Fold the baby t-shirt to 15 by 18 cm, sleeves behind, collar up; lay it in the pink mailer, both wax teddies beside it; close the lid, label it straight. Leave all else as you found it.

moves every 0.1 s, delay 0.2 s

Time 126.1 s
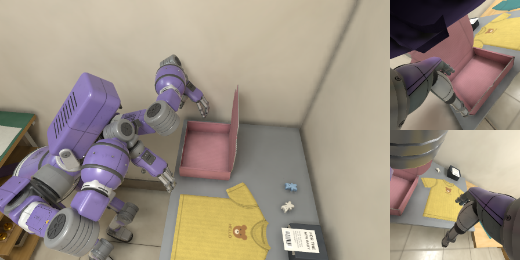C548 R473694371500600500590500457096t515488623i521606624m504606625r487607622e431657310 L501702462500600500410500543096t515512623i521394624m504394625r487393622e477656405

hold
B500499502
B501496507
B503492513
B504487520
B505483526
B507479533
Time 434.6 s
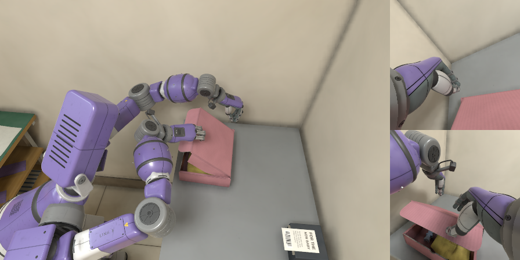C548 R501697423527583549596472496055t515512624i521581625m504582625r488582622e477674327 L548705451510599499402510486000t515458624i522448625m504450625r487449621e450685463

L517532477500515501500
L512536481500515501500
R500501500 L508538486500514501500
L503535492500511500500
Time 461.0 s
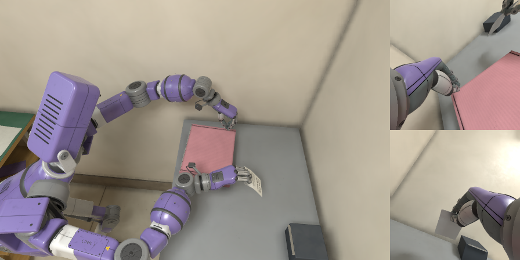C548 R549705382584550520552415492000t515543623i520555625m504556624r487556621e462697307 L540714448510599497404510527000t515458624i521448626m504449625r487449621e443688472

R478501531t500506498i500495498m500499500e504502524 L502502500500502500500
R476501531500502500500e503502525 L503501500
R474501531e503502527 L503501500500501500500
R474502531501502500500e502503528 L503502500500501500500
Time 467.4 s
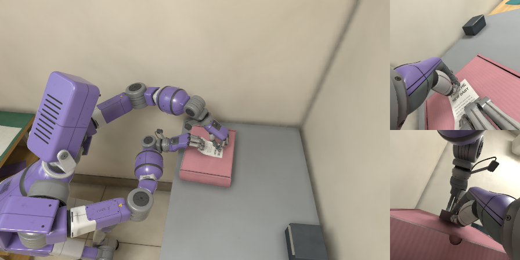C548 R511726434587549509550415481000t515543623i521554624m504556625r487556621e454720358 L530725428507600498407507537000t515458624i521448626m504449625r487449621e441693475

L500506500
L500504500
L500503500
hold
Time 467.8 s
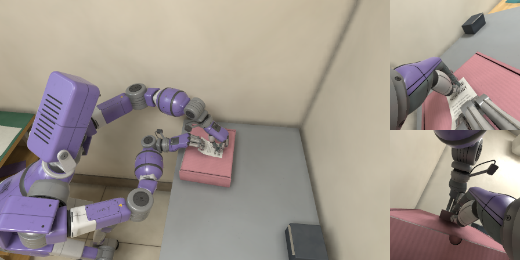C548 R511726434587549509550415481000t515543623i521554624m504556625r487556621e454720358 L530728428507600498407507537000t515458624i521448626m504449625r487449621e441694475

L500503500
L500503500
L500503500
L500503500
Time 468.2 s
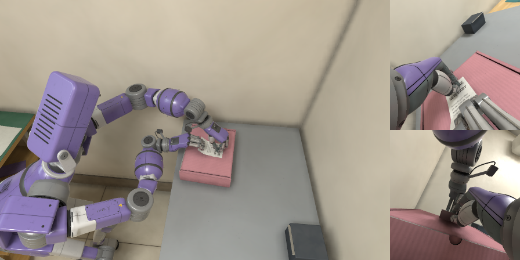C548 R511726434587549509550415481000t515543623i521554624m504556625r487556621e454720358 L530728428507600498407507537000t515458624i521448626m504449625r487449621e440694475

L500504500t501493498i499505498m500502499
L500500500t501492498i499506498
hold
hold
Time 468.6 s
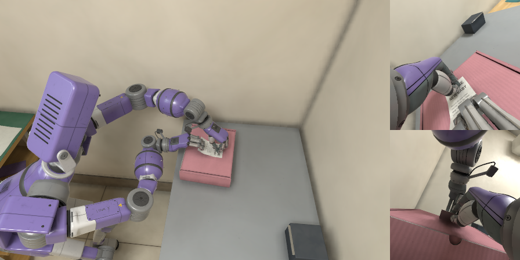C548 R511726434587549509550415481000t515543623i521554624m504556625r487556621e454720358 L530729428507600498407507537000t515457624i521448625m504450625r487449621e440695476

Lm500502499
Lt501494497
Li500505498
Rt501506498i500496499 Lt501495497
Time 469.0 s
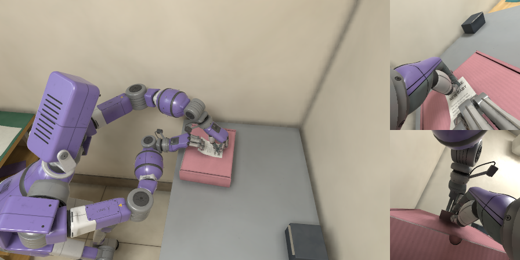C548 R511726434587549509550415481000t515543623i521554624m504556625r487556621e454720358 L530729428507600498407507537000t514456624i521448626m504450625r487449621e440695476

Rt501503499i500498499m500499499 Lt501498499i500502499m500501500
R500499500t500499500i500500499m500501500 L500501500
R500498500i500501500r500501500
R499498500t500498500i500502500m500502500r500502500 L500502500t500498499
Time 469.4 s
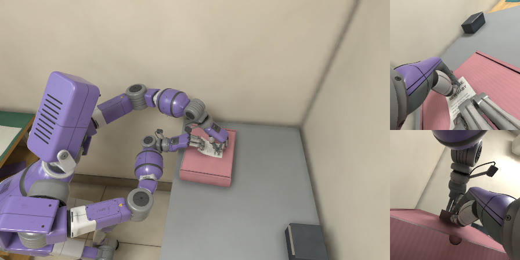C548 R511726434587549509550415481000t515543623i521555625m504556625r487556621e454720358 L530729428507600498407507537000t514457623i521448625m504450625r487449621e440695476

R498497500t500498500i500503500m500503500r500503500 Lt501493498i500505499m501502499
R497496501t500496500i500504500m500504500r500504500 Li500505498
R494495502t500496500i500502500
R489493503 Lt501493498i499505498
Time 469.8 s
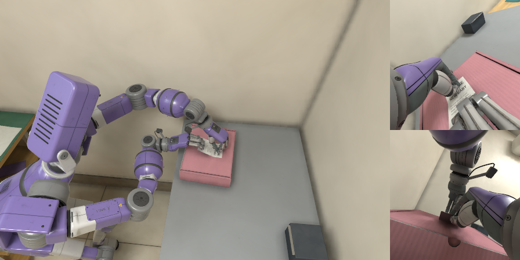C548 R510725434587549509550415481003t515540623i521557624m504559625r487558621e454720358 L530729428507600498407507537000t515457623i521448626m504450625r487449621e440695476

R484493503 Lt501492498
R478494504e496507504
R474496505t502502499e494510506 Lt501493498i499506498
R472497506 Lm500502499
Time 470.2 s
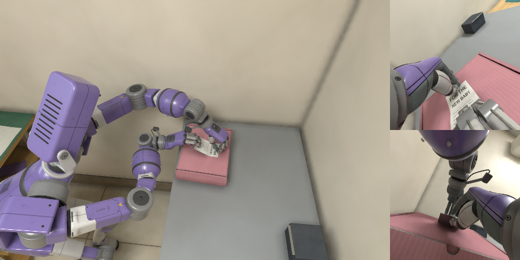C548 R506723434587549509550415481010t514535624i521559624m504561625r487561621e454720359 L530729428507600498407507537000t515456624i521448626m504450625r487449621e440695476

R476499505t501502499
R481501503e492511506 Lt501498499i500504498m500501499
R487502502e492513504 Li500503499
R491501502
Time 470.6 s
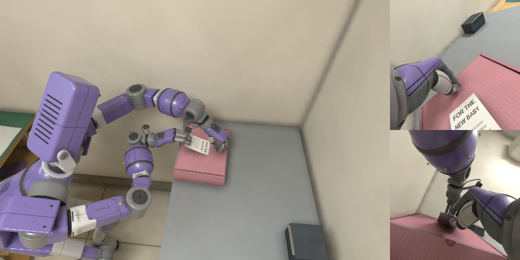C548 R495721436587549509549415481008t516537623i521559624m504561625r487561621e452723362 L530729428507600498407507537000t515456624i521447626m504450625r487449621e440695476

R496501501 Lt500498499
Lt501494498i499506498m500503499
Rt499500501
Lt501493498i499506498
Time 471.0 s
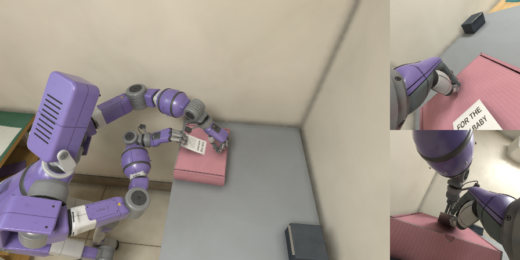C548 R491722437587549509550415481007t516538622i521559624m504561625r487561621e450726363 L530729428507600498407507537000t515457623i521447626m504450625r487449621e440695476

Lm500502499
hold
hold
Rt500501501i500499501m500496500r500497501
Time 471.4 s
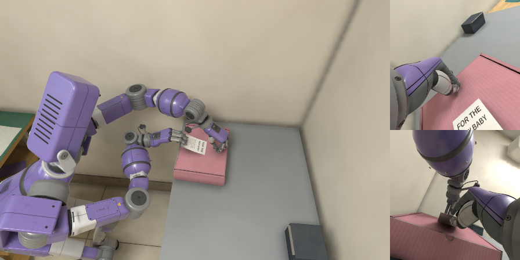C548 R491722437587549509550415481007t515538623i521559624m504561625r487561621e450726363 L530729428507600498407507537000t514456624i521448626m504450625r487449621e440695476

hold
Rt500502501i500498501m500496500r500496501
Rt500504500i500496500m500495500r500495500
Rt500504500i500495500r500494500
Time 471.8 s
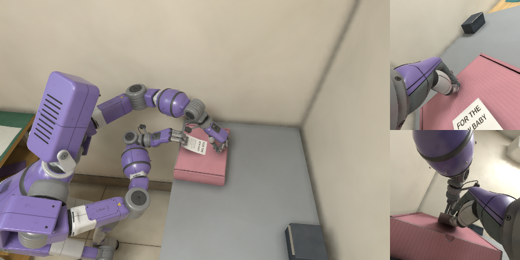C548 R491722437587549509550415481005t515538624i521558625m504558625r487558622e450726363 L530729428507600498407507537000t514456624i521448626m504450625r487449621e440695476

Rt500504500i500494500m500495500r500494500
Rt500501500i500498500m501500500r500495500
Rt501506497i500498498m501499499
Rt501509497i500497498
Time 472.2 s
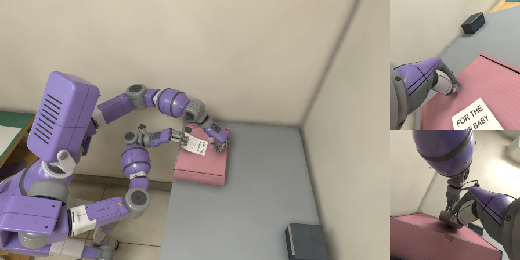C548 R491722437587549509550415481000t515540625i521554626m503554626r487552622e450726363 L530729428507600498407507537000t514456624i521448626m504450625r487449621e440695476

Rt501509497i500496498m500497499
Rr500499500
hold
hold
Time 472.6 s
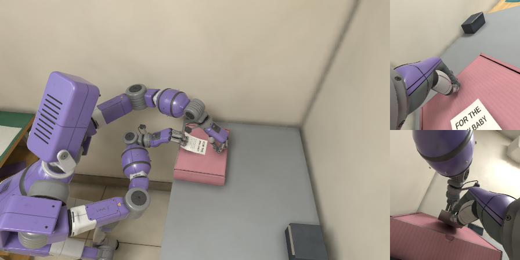C548 R491722437587549509550415481000t515542624i521555625m504554625r487549622e450726363 L530729428507600498407507537000t514456624i521448626m504450625r487449621e440695476

R501499500
R502497500
R503495500
R503495500
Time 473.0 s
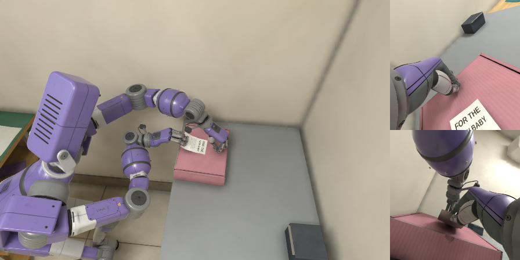C548 R492722437587549509550415481000t515542624i521554625m504554625r487549622e450726363 L530729428507600498407507537000t514456624i521448626m504450625r487449621e440695476

R503495500
R503495499
R503495499
R503495500
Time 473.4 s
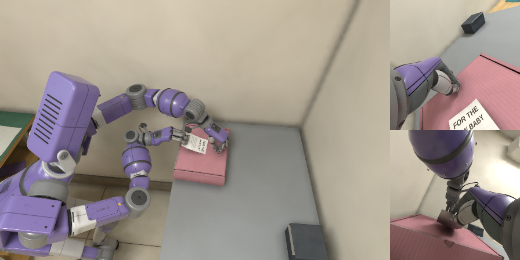C548 R493719437587549509550415481000t515542624i521554625m504554625r487549622e450725363 L530729428507600498407507537000t514456624i521448626m504450625r487449621e440695476

R502495500
R502495500
R502494500
R502494500
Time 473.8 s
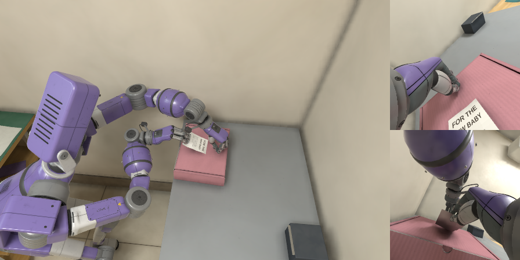C548 R494717437587549509550415481000t515542624i521554625m504554625r487549622e451724363 L530729428507600498407507537000t514456624i521448626m504450625r487449621e440695476

R501494500
R501495500
R501495500
R501496500
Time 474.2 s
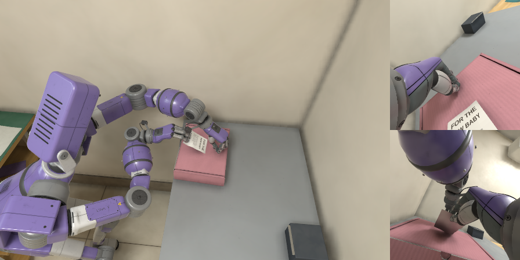C548 R494715437587549509550415481000t515542624i521554625m504554625r487549622e451723363 L530729428507600498407507537000t514456624i521448626m504450625r487449621e440695476

R501497500
hold
hold
hold
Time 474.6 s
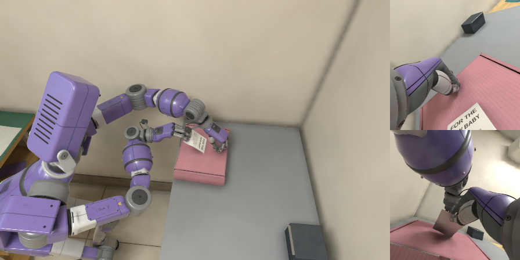C548 R495713437587549509550415481000t515542624i521554625m504554625r487549622e451722363 L530729428507600498407507537000t514456624i521448626m504450625r487449621e440695476

R500499500
R500498500499500500500
R500496500498499500500
R501495500498499500500 L500500500
R503496499497499501500 L501495500
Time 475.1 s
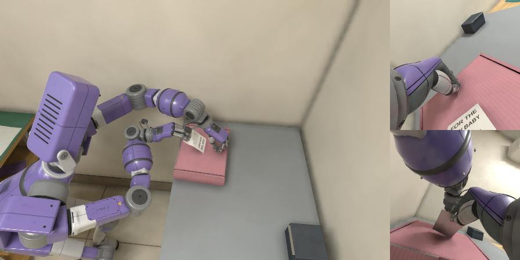C548 R495713437587549509550415482000t515542624i521554625m504554625r487549622e452722363 L530729428507600498407507537000t514456624i521448626m504450625r487449621e440695476

R506497499497499501500 L501489500
R508497498497499500500e505493495 L501485501
R509498497496499500500 L502484501
R510500497t501506498m500496498 L503486501
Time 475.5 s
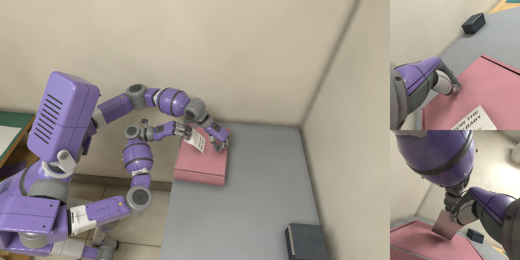C548 R496711436586550508551415486000t515542624i521554625m504554625r487549622e453721362 L530727428506600498407507537000t514456624i521448626m504450625r487449621e441694475

R511500497497499501500 L503489501
R512501498497499501500e504495494 L504490502
R513502497497499500500e505492493 L504490501
R512502497498499500500e505492493 L504492501t501497500i500504499m500501500
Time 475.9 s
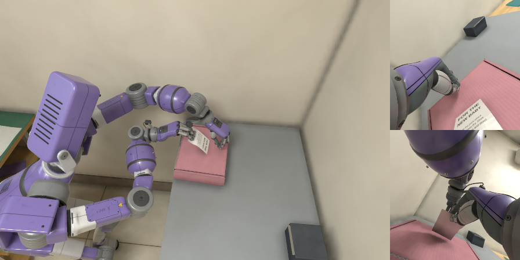C548 R500711435586551507551415491000t515542624i521554625m504553625r487549622e454719359 L531721429506600498407507537000t514456624i521448626m504450625r487449621e442692474

R511502497498499500500e505492494 L504495502t501498499i500503499
R509502498e503495496 L504497502
R507502498499500500500 L503497501t501498499m500501499
R504501499 Lt501497499
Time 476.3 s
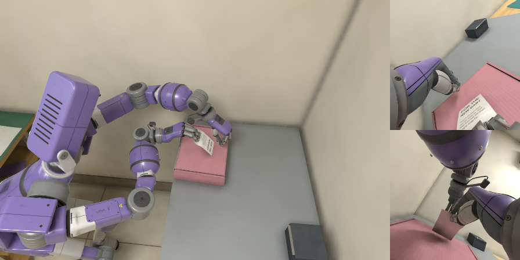C548 R505711434586551506551414494000t515542624i521554625m504553625r487549622e456715357 L533718429506600498407507537000t514457624i521448626m504450626r487449621e443690472

Li500503499
hold
hold
R500500500500499500500
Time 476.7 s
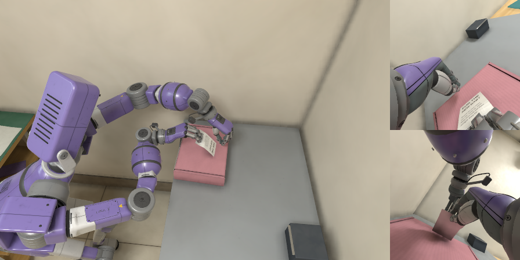C548 R507712433586551505551414495000t515542624i521554625m504553625r487549622e457715356 L533717430507600498407507537000t515457624i521448626m504450625r487449621e443689472

R501500500
R502500500500499500500
R502501500500499500500 L500501500
R501503500 L499501500
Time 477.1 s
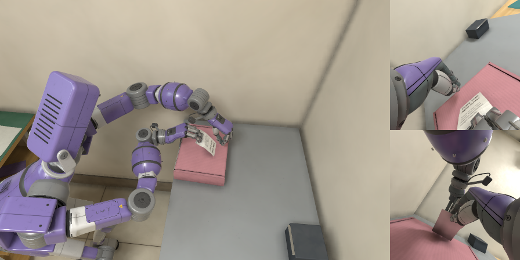C548 R508712433586551506551414496000t515542624i521554625m504553625r487549622e457715356 L533717430507600498407507537000t515457624i522448626m504450625r487449621e443689472

R499505501 L497502500
R497506501 L496502501
R495507501 L495502501500501500500
R495508501 L495502501
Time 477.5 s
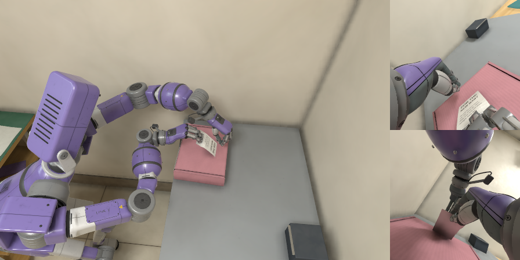C548 R508713434586551507552414496000t515542624i521554625m504553625r487549622e457716355 L533717430507600498407507537000t515457624i522448626m504450625r487449621e443690472

R494510501 L494503500500501501500
R494510501 L493503500500502501500
R495509501 L492503501
R496510501 L491503502500501500500
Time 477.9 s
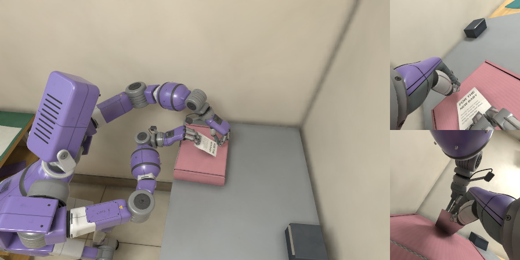C548 R505717434586551507552414496000t515542624i521554625m504553625r487549622e456718356 L530718430506600498408506538000t515457624i522448626m504450625r487449621e442690474

R496510501 L491503501500501500500
R497510500e500502500 L492504501500502501500
R497511500 L492505501500502501500
R498511500 L492506501
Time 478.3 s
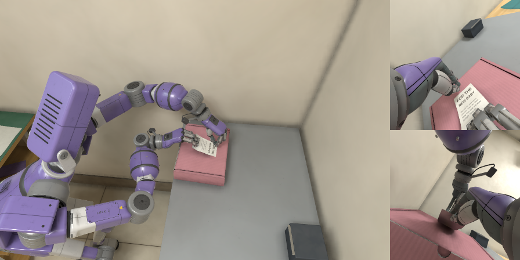C548 R504721434586551507551414496000t515542624i521554625m504553625r487549622e455720356 L526720430506600498409506540000t515457624i522448626m504450625r487449621e439691477

R498510501 L492506501500501500500
R499506501 L493507501
R499503500 L494507500500501501500
L495507500
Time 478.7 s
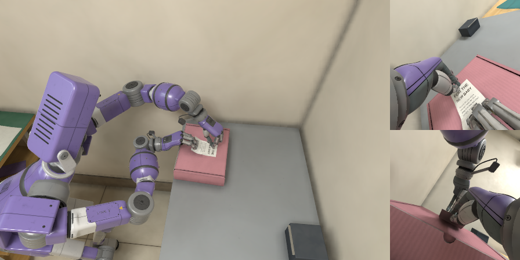C548 R503726435586551507552414496000t515542624i521554625m504553625r487549622e455722356 L523722431505600498409506542000t515457624i522448626m504450625r487449621e437693479

L496508501e497500503
L498507501
L498504500
hold
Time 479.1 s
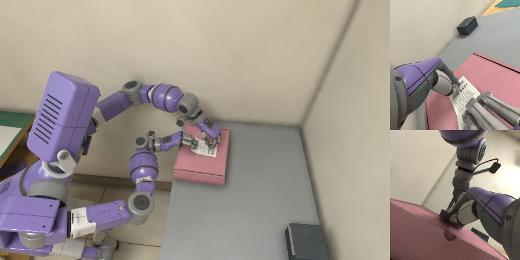C548 R502726435586551507552414496000t515542624i521554625m504553625r487549622e454722356 L521726431504600498410505542000t515457624i522448626m504450625r487449621e435694481

L500501500
hold
hold
hold
L500504500t500497499
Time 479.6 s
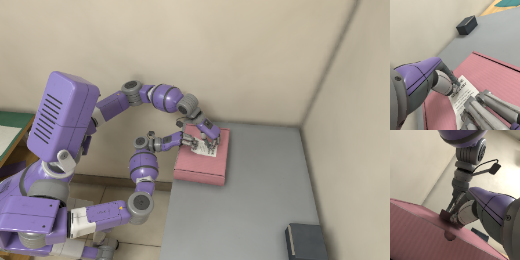C548 R502726435586551507552414496000t515542624i521554625m504553625r487549622e454722356 L521726431504600498410505542000t515457624i522448626m504450625r487449621e435694481

L500509500
L500511500
L500509500
L500509500t501493498i499505498m501502499
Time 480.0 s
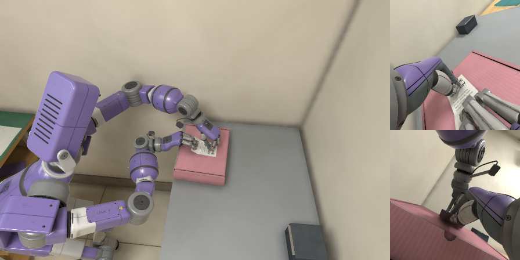C548 R502726435586551507552414496000t515542624i521554625m504553625r487549622e454722356 L521728431504600498410505543000t514457624i522448626m504450625r487449621e435695481

Li499506498
hold
L500506501t502493498m500502499
Lt502492498i499506498
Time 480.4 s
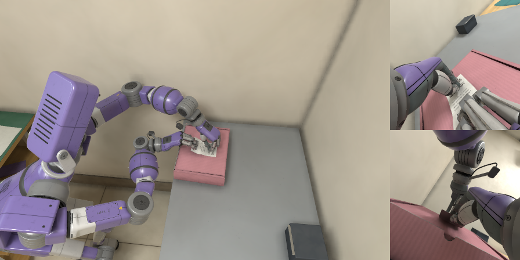C548 R502726434586551507551414496000t515542624i521554625m504553625r487549622e454722356 L521729431505600497410506542000t514456624i521448626m504450625r487449621e435696482

hold
L500507501t502493498
Lt502495498i500505498
Lm500502499
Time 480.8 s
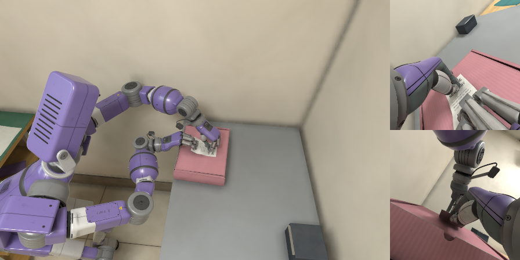C548 R502726434586551507551414496000t515542624i521554625m504553625r487549622e454722356 L521729431505600497410506543000t514456624i521448626m504450625r487449621e435696482

hold
Lt501493498i499506498
hold
hold
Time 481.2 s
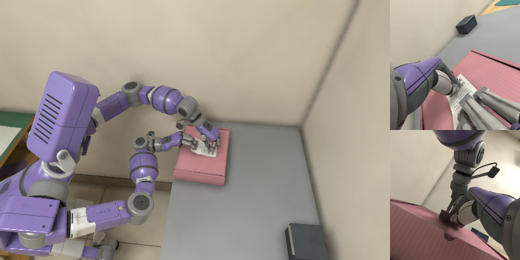C548 R502726434586551507551414496000t515542624i521554625m504553625r487549622e454722356 L521729431505600497410506542000t514456624i522448626m504450625r487449621e435696482

Rt500504499i500498499m500499499 Lt502494498i499505498
Rt500501500i500501500m500499500 Lt502495498
Rt500499500m500501500r500501500
Rt500498500i500502500m500502500r500502500 Lt502494498
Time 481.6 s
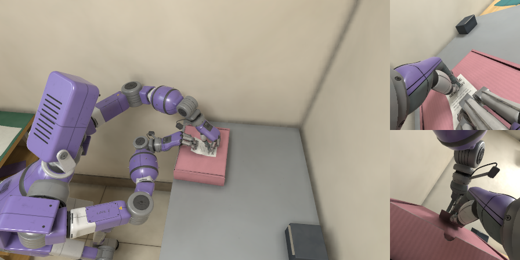C548 R502726434586551507551414496000t515542624i521554625m504553625r487549622e454722356 L521729431505600497410506542000t514456624i521448626m504450625r487449621e435696482

Rt500497500i500502500m500503500r500503500 Lt502493498i499506498
Rt500497500i500503500m500503500r500504500
Rt500490500i500508500m500508500r500511500
Rt500489499i500506500m500506500r500509500 L501507501t502494498
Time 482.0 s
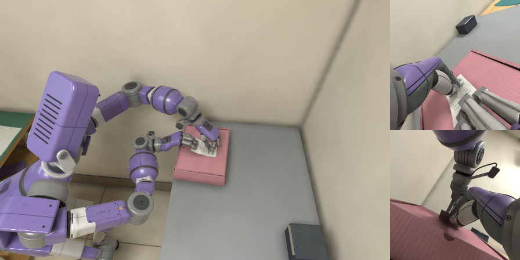C548 R502726434586551507551414496001t515540624i521556625m504555625r487550622e454722356 L521729431505600497410506543000t514456624i521448626m504450625r487449621e435696482

Rt500489499r500509500
Rt499493499r500505500 Li500505498
hold
Rt499499500 L500506501
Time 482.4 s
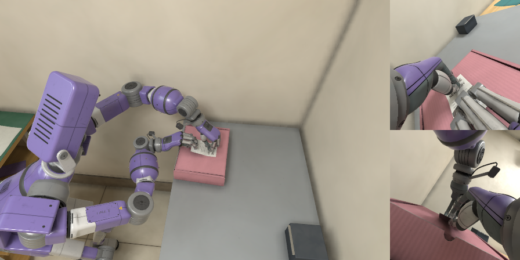C548 R503726434586551507551414496018t516529624i521563625m504562625r487561622e454722356 L521729431505600497410506543000t514456624i521448626m504450625r487449621e435696482

Li499506498
Rt500501500 Lt501493498
Rt500502500
Rt500503500 L500507501t502494498
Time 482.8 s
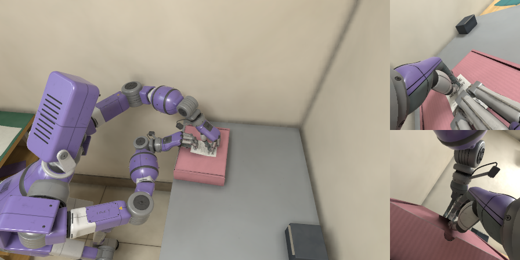C548 R503726434586551507551414496021t515526624i521563625m504562625r487564622e454722356 L521729431505600497410506542000t514456624i521448626m504450625r487449621e435696482

Li500505498
Rt500503501
R499500501
R498500501t501502501 Lt502493498i499506498
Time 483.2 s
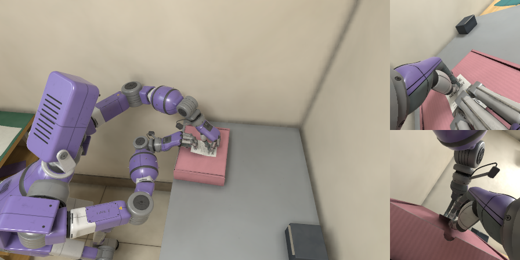C548 R502726434586551507551414496019t514529624i521563625m504562625r487564622e454722356 L521729431505600497410506543000t514456624i521448626m504450625r487449621e435696482

R498499501
R497499501
R498499500 Lt502494498
R498500500t500500499 Lt502495498i500505498
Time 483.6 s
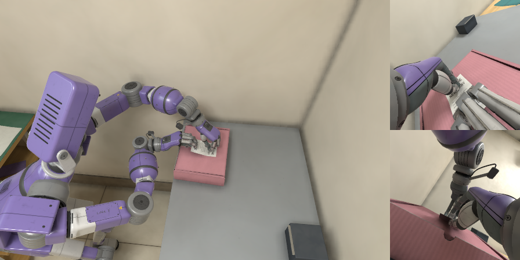C548 R501726435586551507551414496017t515531625i521563625m504562625r487564622e454722357 L521729431505600497410506542000t514456624i521448626m504450625r487449621e435696482

R498500500 L501507501
R498500501 Lt502494498
R498499501t500499500 Lt502493498i499506498
R498499501e498506500
